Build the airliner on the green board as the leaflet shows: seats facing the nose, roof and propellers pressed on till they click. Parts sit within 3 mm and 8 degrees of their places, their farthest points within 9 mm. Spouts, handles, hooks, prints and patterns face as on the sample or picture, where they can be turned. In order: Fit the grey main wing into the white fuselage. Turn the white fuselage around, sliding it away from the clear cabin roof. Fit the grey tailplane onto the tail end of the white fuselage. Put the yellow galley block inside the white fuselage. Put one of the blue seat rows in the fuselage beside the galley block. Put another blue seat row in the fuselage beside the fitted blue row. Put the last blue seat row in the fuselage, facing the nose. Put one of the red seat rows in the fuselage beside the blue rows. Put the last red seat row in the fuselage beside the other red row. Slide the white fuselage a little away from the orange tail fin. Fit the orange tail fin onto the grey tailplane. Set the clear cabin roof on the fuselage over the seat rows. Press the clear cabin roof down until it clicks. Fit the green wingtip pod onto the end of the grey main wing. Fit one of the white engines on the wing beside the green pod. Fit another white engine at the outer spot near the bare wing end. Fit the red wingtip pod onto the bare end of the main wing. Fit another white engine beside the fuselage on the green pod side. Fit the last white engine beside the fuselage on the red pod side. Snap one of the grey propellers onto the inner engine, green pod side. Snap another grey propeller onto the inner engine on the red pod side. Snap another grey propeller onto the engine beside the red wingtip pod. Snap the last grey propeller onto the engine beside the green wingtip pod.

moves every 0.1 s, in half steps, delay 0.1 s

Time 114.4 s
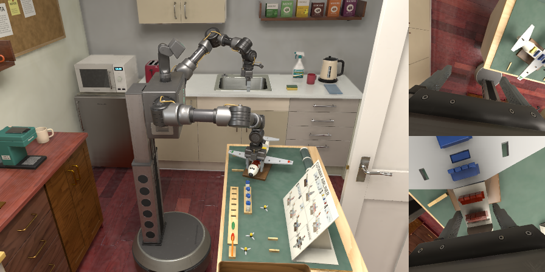C527 R565751633499600500592500460069e536650590 L568675760500600500493500400110e514598790

R502456503
R500436500500502500500
R496424489500508500460
R485424458500524500460
R475432424500544500460
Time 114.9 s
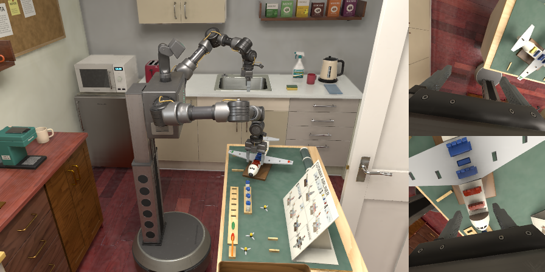C527 R563734629500600500587500451048e534640584 L568675761500600500493500400110e514598790

R468444396500562500471
R463452380500572500500
R461462372501576502500e432478394
R458468372499578503500e424468401
R458474372498578501500e418472406
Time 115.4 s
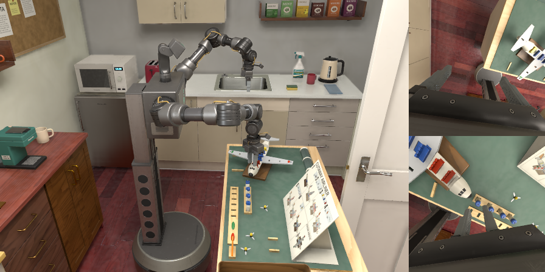C527 R555724602500600501547500412026e518633558 L568675760500600500493500400110e514598790

R457478370498580501500e416488410
R457486370500578500500e414506416
R457490366500580500500e410512420
R460494366500580500500
R460498366498580501500
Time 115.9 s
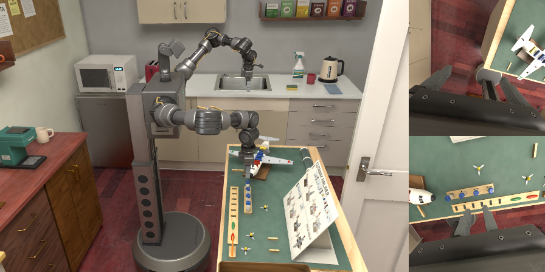C527 R545721569500600501480501402026e496633537 L568675760500600500493500400110e514598790

R458504367498580501500
R457508370498580501500
R459514369500580500500
R459518369500578500500e437524472
R459524369498578501500
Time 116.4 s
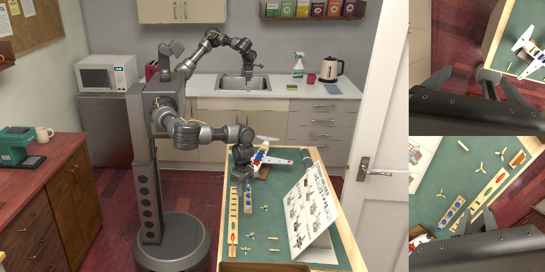C527 R533724533500600501418501443026e476641526 L568675760500600500493500400110e514598790

R460528371498578501500
R462536374498576501500
R463544376498574501500
R467554387498568501500
R473558409497554499500
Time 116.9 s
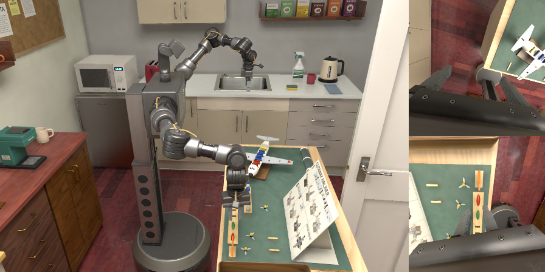C527 R523735503499600501400499503026e469647523 L568675760500600500493500400110e513598790

R484556445497532499500
R495548475497514499500
R500528493
hold
R501500502
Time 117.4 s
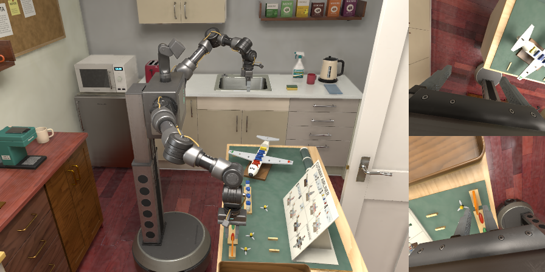C527 R522742498500600500401500513026e471651523 L568675760500600500493500400110e513598790

hold
hold
R503508501
R506520503502498499500
R506536503
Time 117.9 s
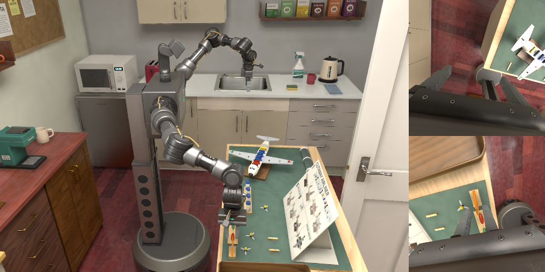C527 R522745498500600500401500512026e472652523 L568675760500600500493500400110e513598790

R504550502
R500556500
R500552500
R500542500
R500530500
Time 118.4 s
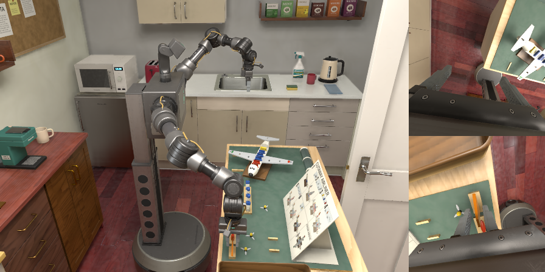C527 R523757498500600501401500512026e475657524 L568675760500600500493500400110e513598790

R500518500
hold
hold
R500498500500500500473
hold
hold
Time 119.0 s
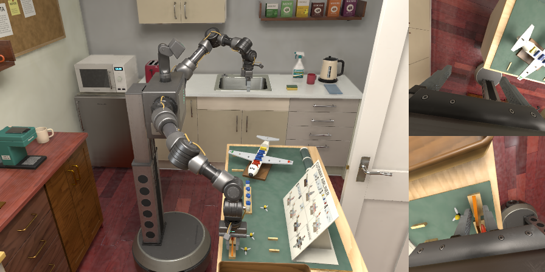C527 R523759498500600501401500512026e476658525 L568675760500600500493500400110e513598790

hold
hold
hold
hold
hold
R501482502
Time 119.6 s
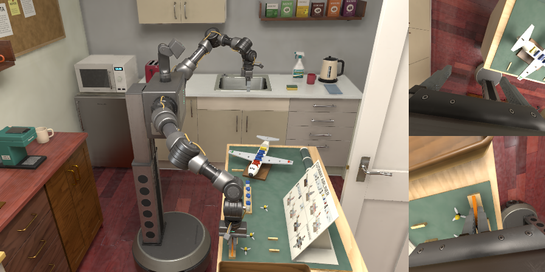C527 R523759498500600501401500512005e476658525 L568675760500600500493500400110e513598790

R501458502
R500430500
R500414500
R498420501
R498440501
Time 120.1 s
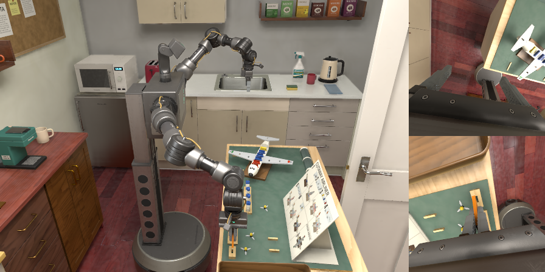C527 R523743498501600500401501512005e471652523 L568675760500600500493500400110e514598790

R500468500
hold
hold
hold
hold
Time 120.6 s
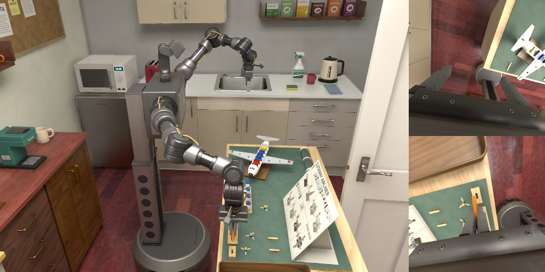C527 R523739498500600501401500512005e471651523 L568675760500600500493500400110e513598790

B500500498
B498500490
B496500479
R496500498 L498498497 B495500467
R494500497 B493500457
B491500449
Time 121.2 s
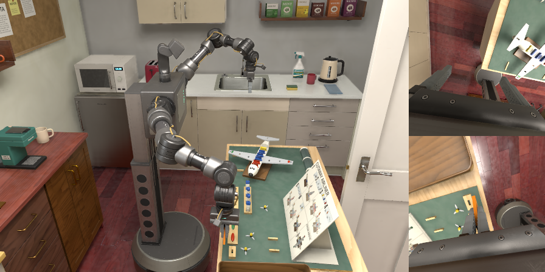C527 R503739491500600500402500521005e453651520 L573675747500600500484500401110e521598782

L499498498 B490501442
R497498499 L500500500 B489501434
B488501429
R497500499 B488501427
L499498498 B487501423
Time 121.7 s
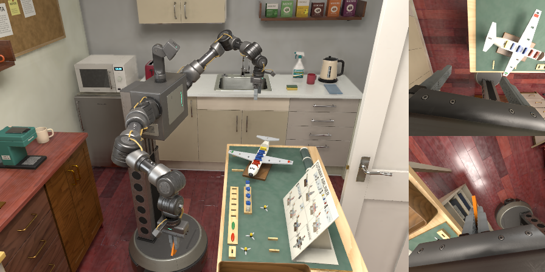C527 R446739480500600501411500545005e406651521 L579675710500600500460500409110e538598757

B487501422
B487501423
B487501426
R499498503 B488501431
B489501436
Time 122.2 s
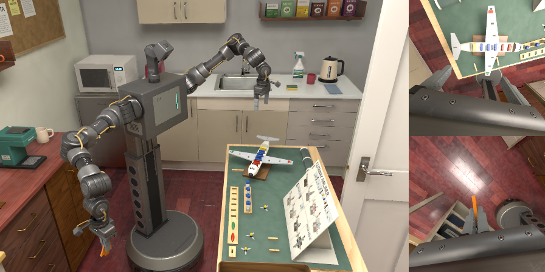C527 R380739486501600500428500569005e354651537 L574675668500600500435500424110e549598724

B491501443
R504498500 L502502503 B492501451
B493501460
R504500500 B495500470
L502500503 B497500481
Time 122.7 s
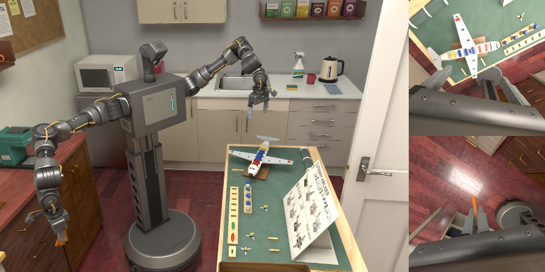C527 R345739497501600500440500580005e326651553 L566675645500600500423500436110e551598704

R504498500 B498500491
R506498499 L504502502 B499500500
B500500509
B501500518
B500500525
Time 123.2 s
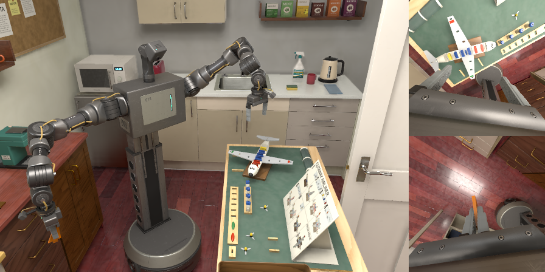C527 R344739498501600500441500581005e327651552 L566675645500600500423500437110e550598706

R503500501 L502500503 B500500532
B500500539
R503498501 B500500546
B500500552
L501500502 B500500557
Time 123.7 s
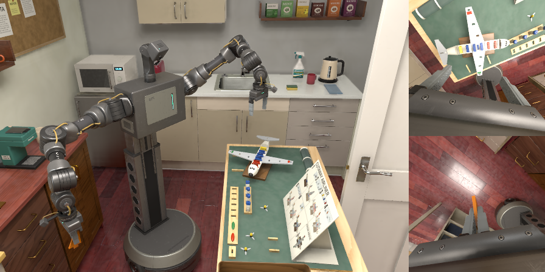C527 R377739489501600500428500570005e350651540 L571675671500600500434500425110e546598728

B500500563
R501498502 L499500503 B500500567
L500500504 B500500570
R503498501 B500500574
B500500578
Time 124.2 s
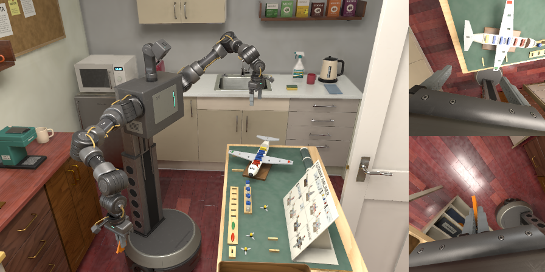C527 R431739486500600501413500549005e392651529 L571675712500600500456500410110e531598761

B500500580
B500500581
B500500583
B500500582
B500500582
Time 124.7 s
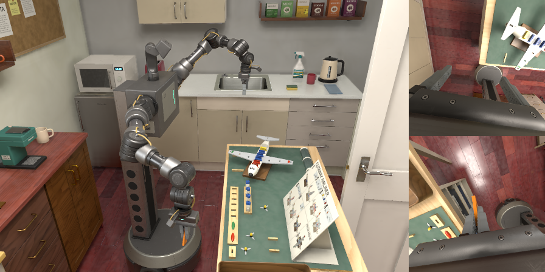C527 R487739499500600501403500522005e442651530 L558675755500600500483500401110e504598793

B500500581
B500500577
B500500575
B500500573
B500501568
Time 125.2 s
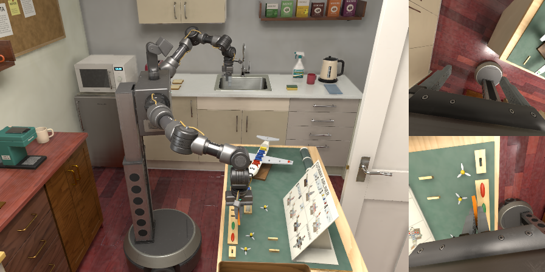C527 R540739529500600501400500492005e488651545 L532675795500600500513500401110e469598815

B499501563
R497500499 B499501558
B500501553
B500501546
R501500497 L502500499 B500501539
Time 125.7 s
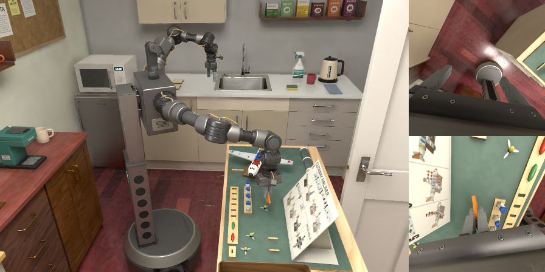C527 R573739562500600500405500470005e517651564 L505675819500600500535500406110e441598824

B500501532
L501498497 B500501526
R499500498 L501498497 B500501518
R496500498 B500501511
L502500499
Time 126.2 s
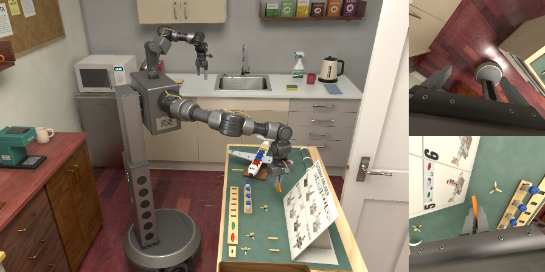C527 R585739578500600500408500460005e528651574 L492675827500600500544500410110e429598826

hold
hold
hold
L500500500
hold
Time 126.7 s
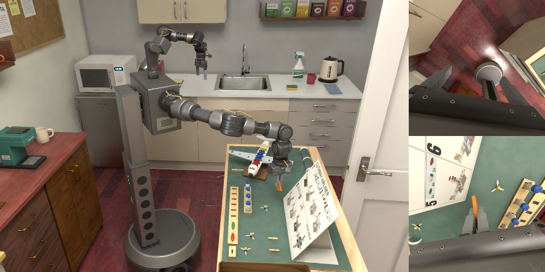C527 R585739578500600501408500460005e528651573 L492675827500600500545500411110e429598826

hold
R501496518500504500500 B500500500
R502490540500508500500
R504482571500512500500
R508476597500516500500
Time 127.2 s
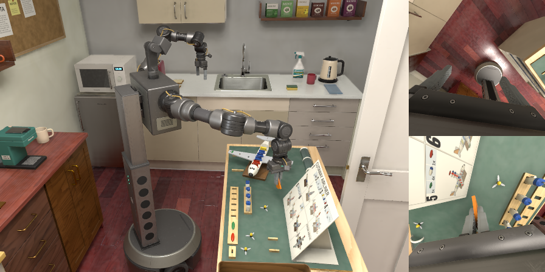C527 R585737586500600501406500465005e529650575 L492675827500600500545500411110e429598826

R510474617500520500500
R509472627501524502500e537474548
R511472630501524502500e540466558
R511472630501524502500e544468567
R510474628500524500500e542468573
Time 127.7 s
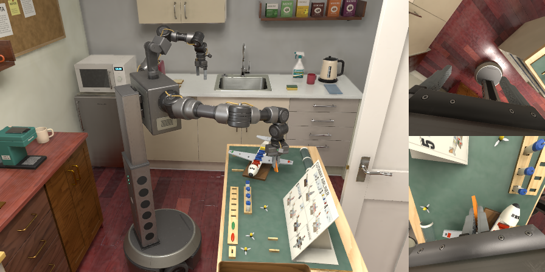C527 R588730619500600500401500485005e538644587 L492675827500600500545500411110e429598826

R509472631500524500500e542470580
R509474631500524500500e540478585
R510476633501524502500e538478594
R510480628501524502500e533476597
R511478630502524499500e530480603
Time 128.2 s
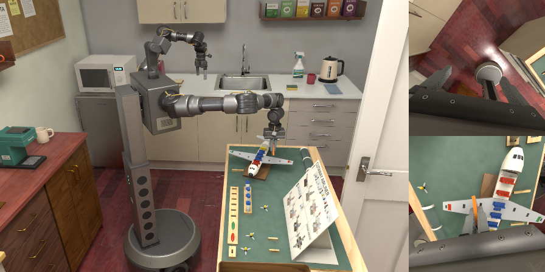C527 R591725649500600500400500504005e548638610 L492675827500600500545500411110e429598826

R511480630500524500500e524484609
R511482630500524500500e518482619
R510486633500524500500e511486623
R511490630502524499500e507500623
R510496628502524499500e500510627
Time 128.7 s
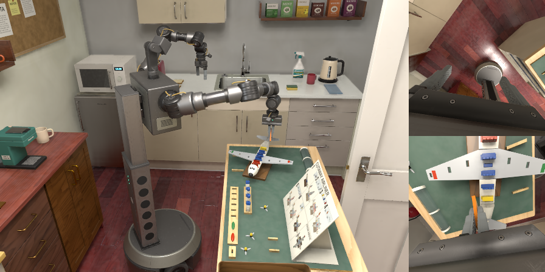C527 R594721685500600501404499527005e552635639 L492675827500600500545500411110e429598826

R508504622500524500500
R508518602499520498500
R506532578500514500500
R504540544
R502540515502502499500
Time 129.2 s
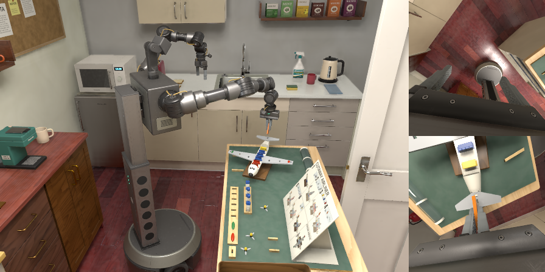C527 R595727705499600500408499539005e549642666 L492675828500600500545500411110e429598826

R502528499
hold
hold
R498498501
hold
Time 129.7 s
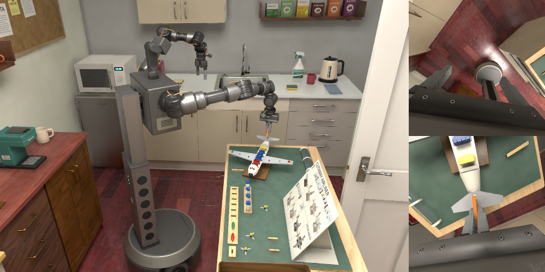C527 R595730705500600501408500539005e550644665 L492675827500600500545500411110e429598826

R500500500
R500502500
R501504502
R501508502
R501510502
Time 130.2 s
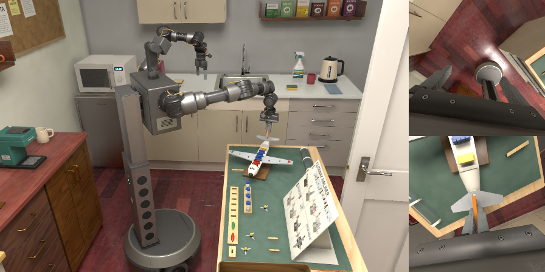C527 R595730705500600501408500539005e550645666 L492675827500600500545500411110e429598826

R500512500499502498500
R499510498
R499510498500500500500
R500510500
R498512501
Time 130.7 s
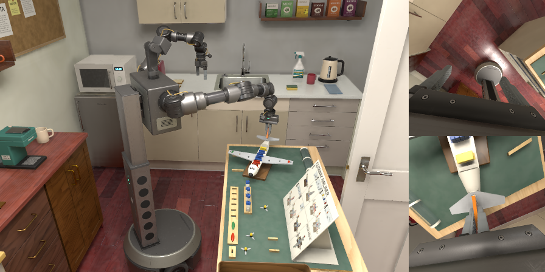C527 R595733705500600500408500539005e550647666 L492675827500600500545500411110e429598826

R498512501
R500512500
R499514498
R500500500
hold
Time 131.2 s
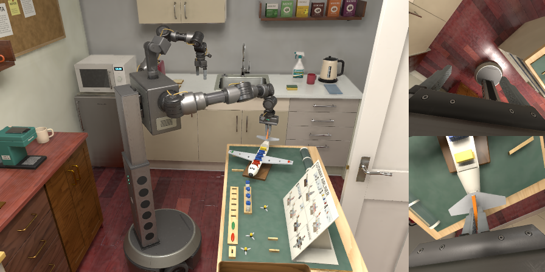C527 R595734705501600501408501540005e550648666 L491675827500600500545500411110e429598826

hold
hold
hold
hold
hold
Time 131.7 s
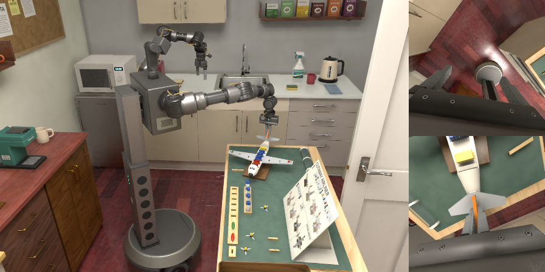C527 R595734705501600500408500539005e550648666 L492675827500600500545500411110e429598826

R503504501
R503508501
R501512502
R500516500
R500520500
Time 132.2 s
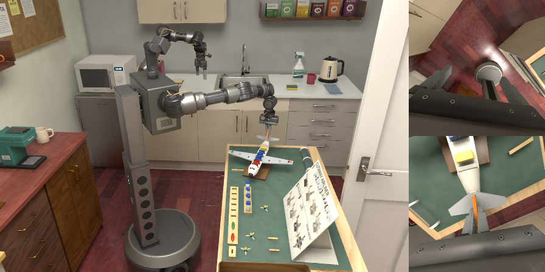C527 R595734705501600500408501540005e550648667 L491675827500600500545500411110e429598826

R500524500
R499528498499500503500
R499532498
R498536497
R495540496
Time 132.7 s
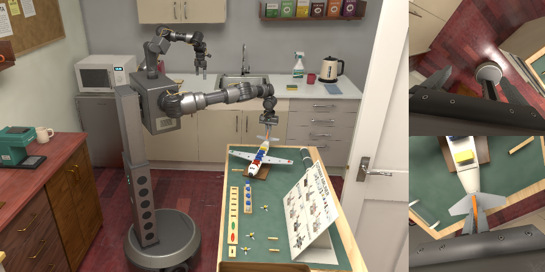C527 R595735705501600500408501540005e550649667 L491675827501600500545500411110e429598826

R495542496
R495534496498500504500
hold
hold
R504504500499500503500
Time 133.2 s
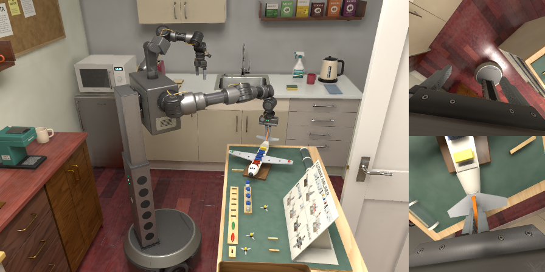C527 R595736705501600500408501540005e550650667 L491675827501600500545500411110e429598826

hold
hold
hold
hold
hold
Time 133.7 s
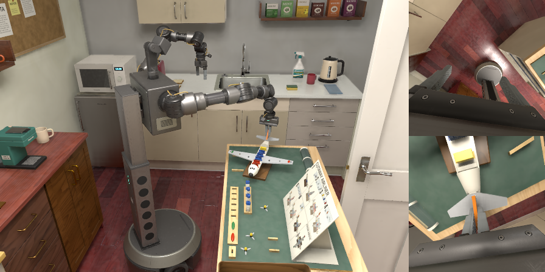C527 R595736705500600500408500539005e549650668 L491675827500600500545500411110e429598826

R499504498500500500510
R499502498
R499486498
R499460498
R497430499
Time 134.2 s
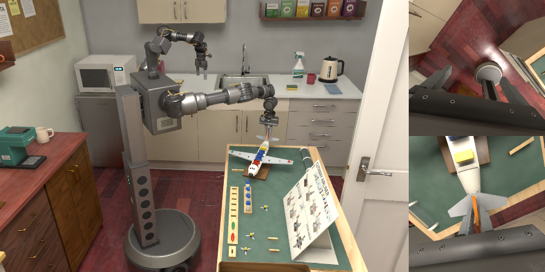C527 R595733705500600500408500539015e550647666 L492675827500600500545500411110e429598826

R498412501e493440500 L497500499
R500420500e490440506
R500440500e490454510
R500468500
hold
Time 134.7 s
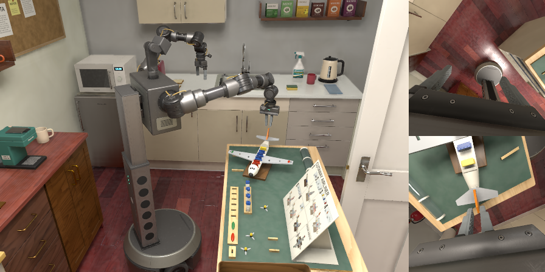C527 R595716705500600500408500539015e548636667 L492675827500600500545500411110e429598826

hold
hold
hold
R500500500 B502500504
B508500516
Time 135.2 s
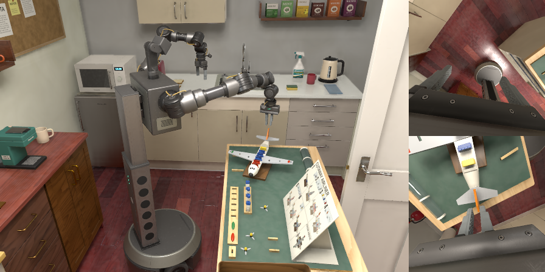C527 R595716706500600500408500539015e548636667 L491675828500600500545500411110e429598826

B516500533
R502504508 L501504506 B523501547
R502504511 L502506511 B529501558
R499502510 L499504510 B532502563
B533502565
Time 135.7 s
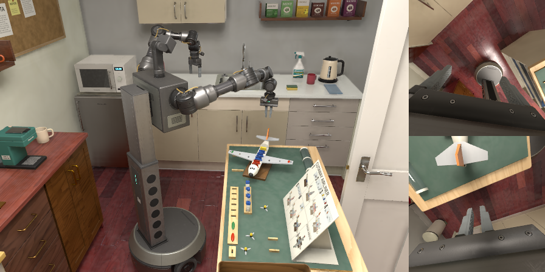C527 R600717747500600500402500521015e561636700 L475676847500600500561500421110e414598833

L496498498 B531502562
B527501554
B520501541
B513500526
R500498493 L500496493
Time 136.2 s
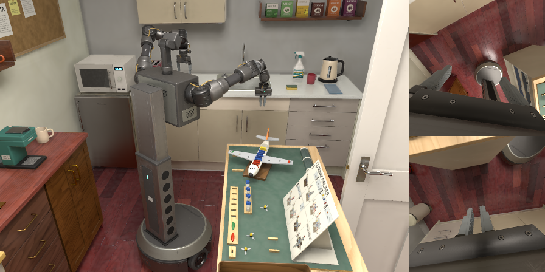C527 R598717787500600499400500503015e568636733 L457676863500600500574500433110e399598838

R503498489 L504496491
hold
hold
R499500503
hold
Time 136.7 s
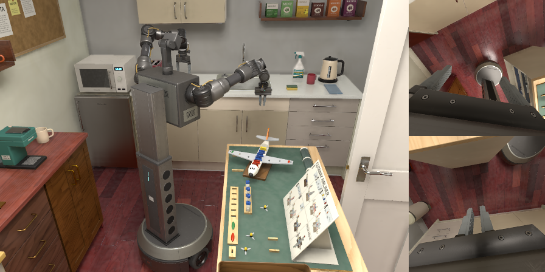C527 R598717786500600500400500503015e568636733 L457675862500600500574500433110e400598838

hold
L499498498
hold
hold
hold
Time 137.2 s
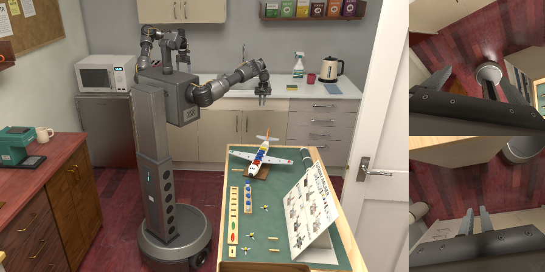C527 R598717786500600500400500503015e568636733 L457675862500600500574500433110e400598838

hold
R500512500e500512500 L500512500e500512500
R499528498e500528500 L499528498e500528500
R499546498e500544500 L499544498e500544500
R501552502e500550500 L501552502e499550503
